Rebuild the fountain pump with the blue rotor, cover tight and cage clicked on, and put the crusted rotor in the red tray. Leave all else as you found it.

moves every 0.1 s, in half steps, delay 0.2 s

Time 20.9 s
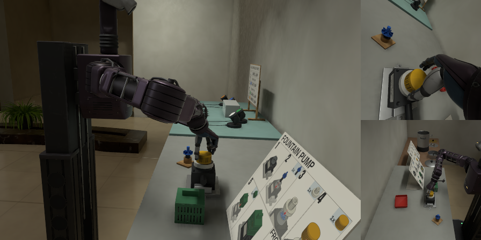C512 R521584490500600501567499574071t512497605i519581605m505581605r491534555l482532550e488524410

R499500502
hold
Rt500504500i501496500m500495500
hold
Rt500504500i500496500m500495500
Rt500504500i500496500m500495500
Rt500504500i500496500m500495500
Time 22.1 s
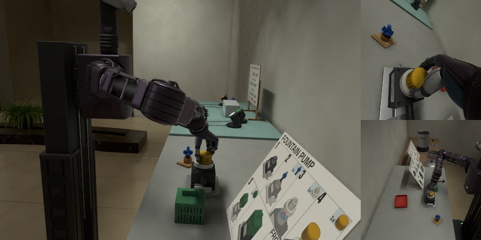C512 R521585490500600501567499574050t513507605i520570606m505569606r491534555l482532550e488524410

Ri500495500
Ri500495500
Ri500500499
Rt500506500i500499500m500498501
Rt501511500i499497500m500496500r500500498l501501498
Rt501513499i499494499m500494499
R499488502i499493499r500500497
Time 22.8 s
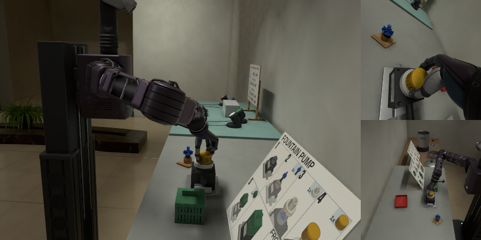C512 R521585490500600501567499574049t513506605i520568605m505569605r491534555l482532550e488524410

R499468502t500512499i500492499m500493499l500500498
R499448504r500500498
R500436506499502502500r500500498l500500498
R511442525499508502500r500500498l500500498e523464519
R527462558500520500500e556478551
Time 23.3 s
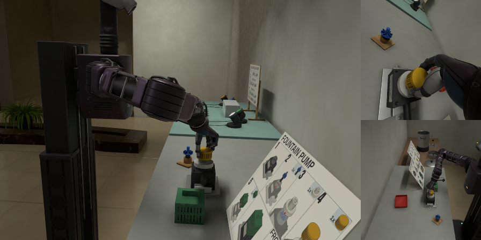C512 R521578490501600501567499574047t512507605i520566605m505567605r491534552l482533546e488519409

R542486588498528499500r500500498l500501498
R550502602500532500500
R551510604500534500500
R550512602501536498500r500501498l500501499
R548522601501536498500
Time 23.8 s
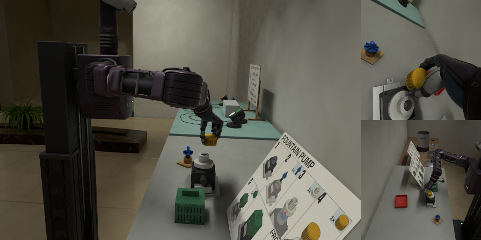C512 R530572507499600500580500560047t512507605i521566605m505567605r492534549l482534544e505518428

R543540595501534498500e544518617
R535564576501532498500e531518601
R524586548499528497500e516538577
R511604523501522498500e501568551
R502612507501518498500e493576533
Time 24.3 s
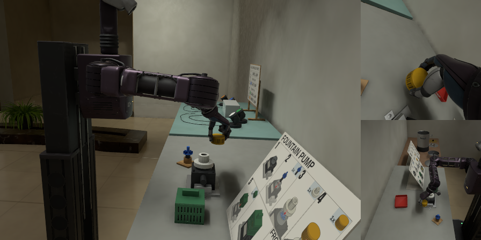C512 R540582528500600500593500535047t512507605i521566605m505567605r492535548l481535543e514525454

R498604499501516498500
R496586499500512500500t501512499r500501499
R497560501
R497542501500502500500
R498526499e491526501
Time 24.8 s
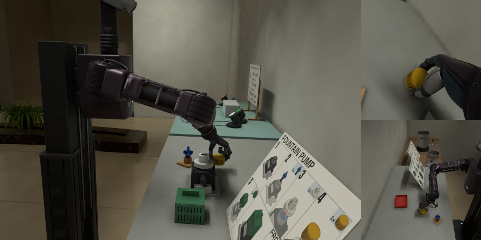C512 R541605530500600500597500523047t512507605i521566605m505567605r492535547l482535543e512540460

R498512499
hold
hold
Rt501510499i499495499m500496499r500501500
R499496502t500503500i500498500m500499500r500501500
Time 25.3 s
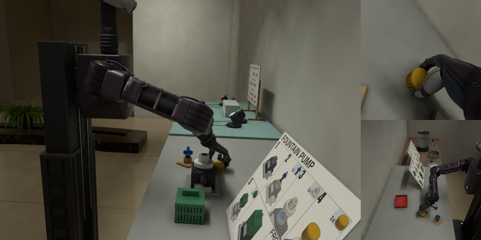C512 R541609530500600500598500522047t512507604i521566605m505567605r492535547l481535543e511543460

Rt500499500i500501500m500501500r500499500
R499492502t500497500i500503500m500503500r500499500
R497474501t500495500i500505500m500505500
R498448499t500488500i500515500m500513500r500499503l501498502
R497424501t500493500i500513500l500499502
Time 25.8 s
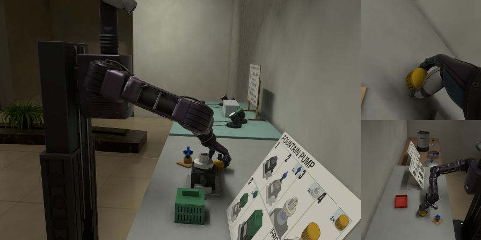C512 R541608530500600500598500522051t512505604i520568605m505569605r492535547l482535543e511542460

R499406502i499508500r500499506l500499505e516438491
R499398502l500499504e520406496
R498398499500502500500t500501500l500500502e519384507
R491404489500514500500r500500502l500500501
R483414475500528500500r500500502l500500501
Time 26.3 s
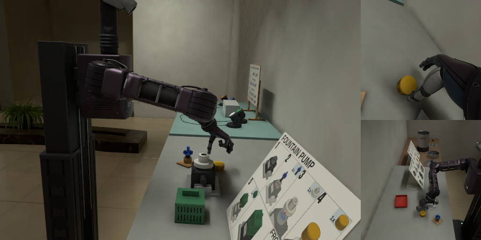C512 R541589529500600501598500522072t512497604i520581605m505581605r492534553l482533548e515524458

R474444457499544502500l501499502
R468472445499554502500e495396520
R466494438497560501500e492386529
R466500438498562499500e488402536
R466502438498564499500e486426533
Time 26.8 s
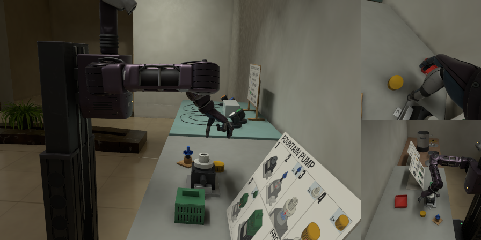C512 R536574520500600501600500492071t512497605i520581605m505581605r492534555l482532550e514503459

R467502436500564500500e485438531
R467502436499564502500e486450523
R466502438499562502500e488460517
R466502438497562501500e489466513
R466502440497562501500e487466514
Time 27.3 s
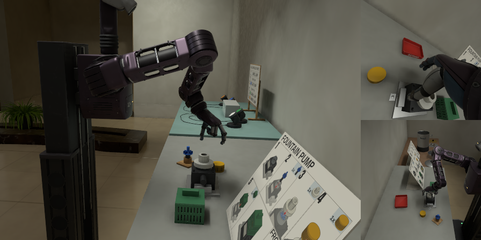C512 R529575505500600501583500444071t512497605i520581605m505581605r492534555l482532550e511489465

R470504445499556502500e485466520
R475502455500548500500e487472513
R484500471500530500500e494486504
R490502486499514502500
R498502495499504502500
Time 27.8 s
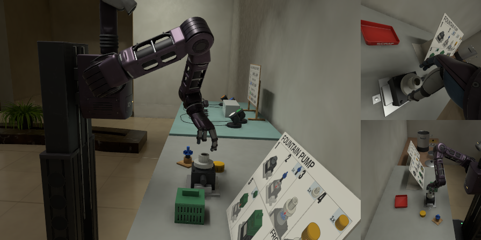C512 R522575492501600501550500413071t512497605i520581605m505581605r492534555l482532550e508482467

hold
hold
hold
R497512501t500504500i500496500m500495500
R496528501
R496538501t500504500i500496500m500495500
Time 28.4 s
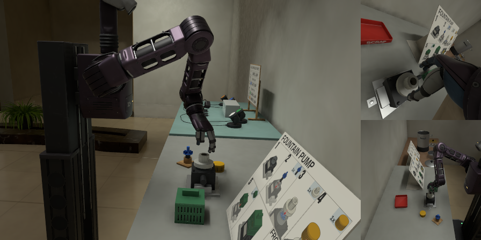C512 R522575490500600500547500412071t512498605i520581605m505581605r492534555l482532550e509483467

R497538501t500504500i500496500m500495500
R497534501t500504500i500496500e515542494
R497528501t500502500i501500500m500499500e516552478
R497518501t500505500i500498500m500498500e512540477
Rt500502500i500498500m500499500e506520489
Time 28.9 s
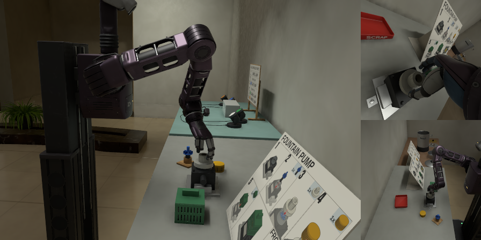C512 R521584490500600500547500412057t513504605i520574605m505574605r492534555l482532550e512492466

R499500502t500503500m500498500
Rt500499500i500501500m500499500
Ri500499500m500500501
Rt500504500i500496500m500495500
Rt500504500
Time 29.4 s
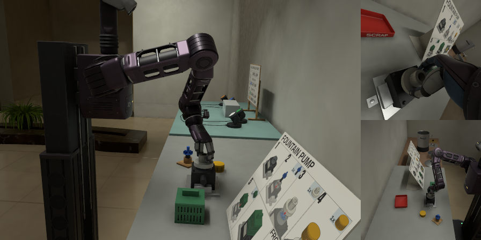C512 R521585490500600500547500412054t513506605i520573606m505572605r492534555l482532550e513494465

Rt500504500i500496500m500495500
Rt500504500i500495500m500495500
Rt500504500i500495500m500495500
Rt500504500i500495500m500494500
Rt500504500i500495500m500495500
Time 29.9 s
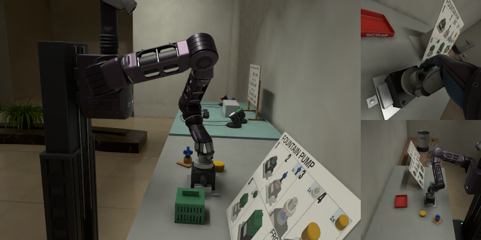C512 R521585490500600500547500412040t513512605i520566606m505564606r492534555l482532550e513494465

Rt500504500i500495500m500500499
Rt500504500i500499500
Rt500505500
Rt500505500
Rt500505499i500495499m500497500
Rt501513497i499489498m500492499r500500498l500501499
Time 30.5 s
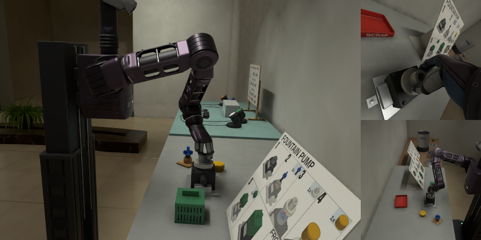C512 R521585490500600500547500412032t513519605i520563606m505563605r492534555l482532550e513494465

Rt502521494i499485497m500488497l500500498
R499498502500492500500t502522493r500500497l501500498e497494508
R499498504500478500500t502524492i498485496m499488496l501500498e495484509
R499498504501450498500r500500498l501500498
R499498502501416498500r500500498l500500498
R499498504500390500500r500500498l500500498e492496438
R501496504498378499500t496523493i499484496m502490497r500500498l500500498e488502413
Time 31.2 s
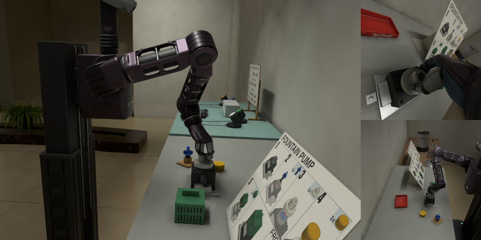C512 R521585490500600500564500423029t516520604i519562605m504561605r492534552l483533547e512491464

R500498506500376500500t493522493r500500498e478518378
R500496506500378500500e462532352
R499498504500378500500e445544335
R499498502501378498500i498487497r499501499l500501499e433544350
R498496499501380498500t503524492e436526391
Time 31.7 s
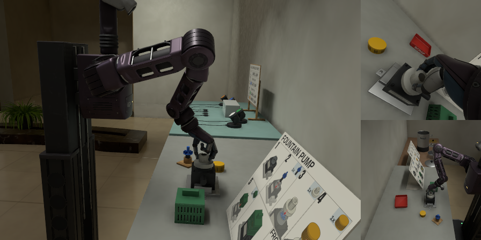C512 R521585490499600500599501511029t510519604i521560605m505561605r492533549l483533544e505496435

R499498502500378500500e455496440
R499498502500396500500e481472487
R501496504503430499500t504524492r500501499l500501499e497468509
R501496504502460501500e502480511
R499496504500472500500e502492507
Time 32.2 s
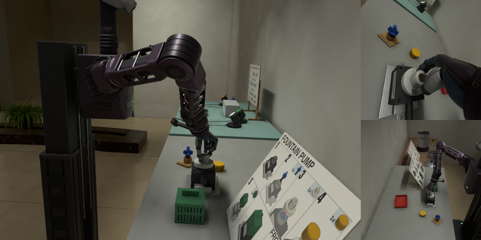C512 R521585490500600499550500586029t511519604i521560605m505561605r491534548l482534544e497496422

R499496504500474500500e502496505
R499498504498474499500e502500501
R501498504500474500500e499514491
R499496504500474500500
R498496506500472500500
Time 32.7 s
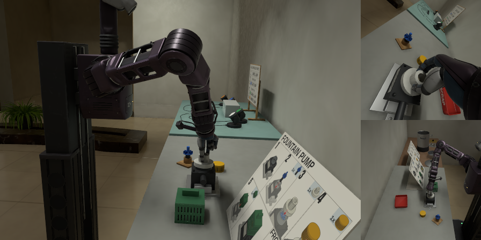C512 R521585490500600500528500596029t513518604i521560605m505560605r491535547l482535543e498496423

R498498506498460499500e484576461
R499498504498434499500
R499496504499408502500
R499496504499388502500
R498496506499382502500e546532556
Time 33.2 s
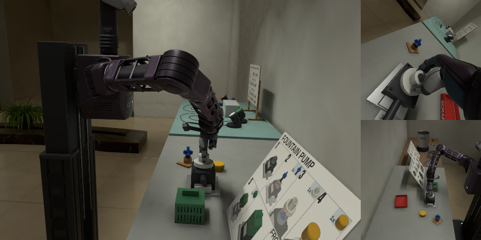C512 R521585490501600499492501600029t514518604i521560605m505560605r491535547l482535543e496512417

R496496505500378500500e556512576
R496494505499378502500
R496494505499376502500
R496494505497382501500
R496494505498400499500e540412611
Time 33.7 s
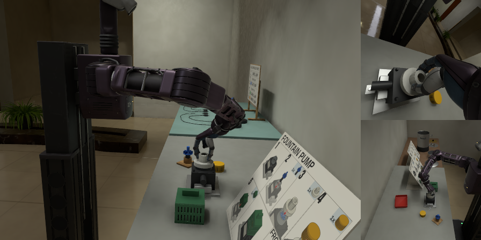C512 R521585490500600501413500549029t514518604i521560605m505560605r491535547l482535543e508518433

R496494505496424499500e527416594
R497494503496456499500t498526492m500492497r500501499
hold
hold
hold
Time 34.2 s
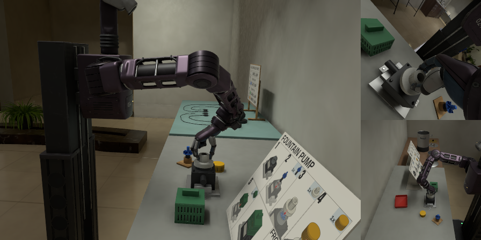C512 R521585490500600501401501487029t515518604i521560606m505560605r492535547l482535543e513506450

R496494505t499523493
R496496505t499511498i499494499m500495499
Rt500499500i500501500m500501500
Rt500498500i500502500m500502500
R497498503499502502500t500496500i500504500m500505500
R497498503499514502500t499491500i499509500m500510500r500499502l500500501e498496495
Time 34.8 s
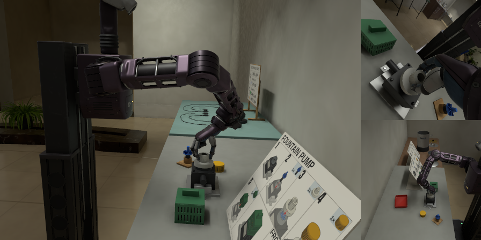C512 R521585490501600501401501487033t515516605i521562606m505562605r492536547l482535543e513506450

R497500501500534500500t499492500i499507500m500507500r500499503l500499503
R498500499498568499500t499495500r500499506l501498505
R498500499500598500500t499499500r500499505
R498500499500616500500i500499500r500500502l500500503e462528400
R497498501500620500500r500500502l500500502e448534387
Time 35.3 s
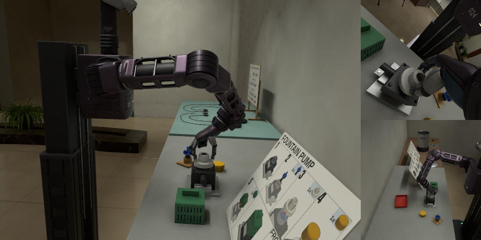C512 R521585490500600500404500526049t513508605i520570606m505570605r492534552l482533547e511507443

R496500501500622500500
R497498501502622501500l500500501e440504410
R497500501501622498500r500500502l500500501e444486428
R499498502501614498500
R497498503503586499500
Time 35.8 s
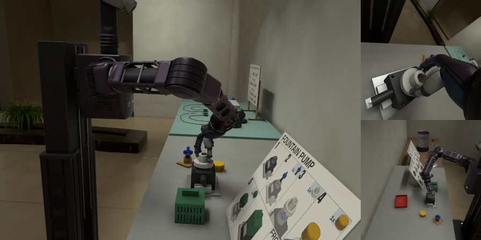C512 R521585490500600499470501596048t513509605i520569606m505570605r492534554l482533549e499510420

R498496506503552499500
R498498506502532501500
R499500504500526500500
R496500501500526500500e507460523
R496500501500526500500e499486504
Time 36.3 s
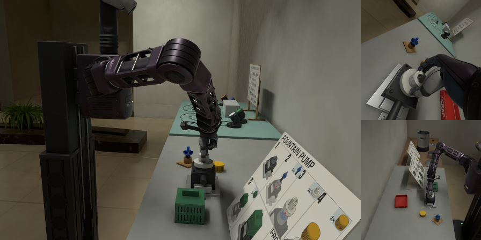C512 R521585490500600500519500598048t513509605i520569606m505570605r492534555l482533550e497498422

R495500502499526502500
R499500502500526500500
R500498500500532500500
R499500502500558500500
R499500502498586499500
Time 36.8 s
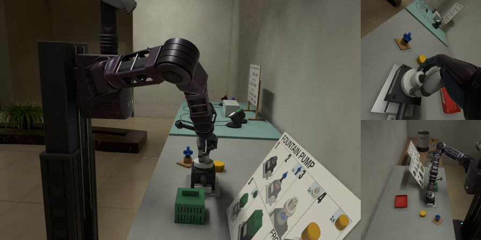C512 R521585490500600500540500592048t513509605i520569606m505570605r492534555l482533550e495504417

R502500501499610497500
R504498501501618498500e523566525
R501498504503610497500e546530550
R500498506501596498500e563494570
R497500508500584500500
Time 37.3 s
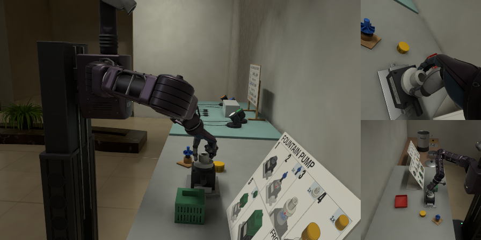C512 R521585490500600501594500533048t513509605i520569606m505570605r492534555l482533550e496522417

R496502505499588502500e586366655
R500500500497600501500e574342690
R504496495494612500500e547372683
R501496496496620501500e521430647
R497498497497608501500e507458610
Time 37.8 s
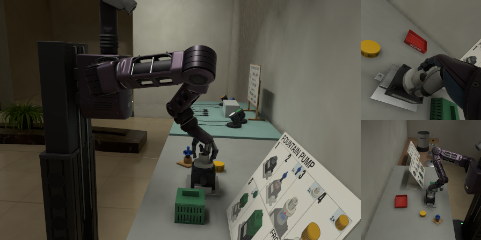C512 R521585491500600502590501457048t513509605i520569606m505570605r492534555l482533550e512498450

R496498499497592501500e500468585
R498500499497558501500
R499498502497528501500
R498500499
hold
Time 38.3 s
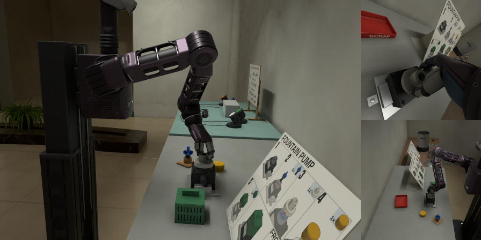C512 R521585490501600500547500412048t513509605i520569606m505570605r492534555l482533550e512493466

R497500501500500500500
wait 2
Rt500504500i500495500m500495500
hold
Rt500504500i500495500m500495500
Rt500504500i500494500m500495500
